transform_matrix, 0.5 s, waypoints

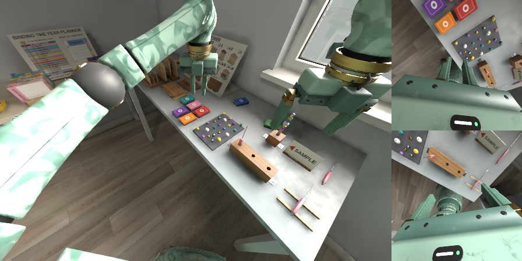R 445 -203 259, 0 0 -100, 0 -100 0, 110. L 630 61 218, 1 0 -100, 1 -100 0, 26. Base. Camera 205 11 477, 66 9 -74, 14 -99 0
right matrix: 1.000 0.000 -0.001 0.445 0.000 -1.000 0.000 -0.203 -0.001 0.000 -1.000 0.259; gripper: 0.110
left matrix: 1.000 0.005 0.006 0.630 0.005 -1.000 -0.003 0.061 0.006 0.003 -1.000 0.218; gripper: 0.026
base: 0.000 0.000 0.000

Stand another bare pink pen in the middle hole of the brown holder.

right matrix: 0.991 -0.097 -0.088 0.435 -0.093 -0.995 0.046 -0.217 -0.092 -0.038 -0.995 0.237; gripper: 0.095
left matrix: 1.000 0.007 0.007 0.630 0.007 -1.000 -0.005 0.061 0.007 0.005 -1.000 0.218
